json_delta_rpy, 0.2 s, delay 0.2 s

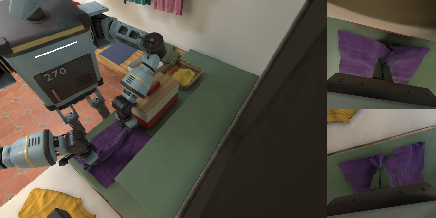R 427 -145 39, -1 1 -100, -99 -13 0, 3. L 401 87 39, 0 -1 -100, 99 14 0, 2. Base. Camera 872 -122 817, -44 45 -78, 70 71 1

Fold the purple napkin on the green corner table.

{"right": {"position": {"x": 3.1, "y": 0.2, "z": 21.8}, "grip": 0.05}, "left": {"position": {"x": 1.2, "y": 0.1, "z": 21.5}, "grip": 0.05}}
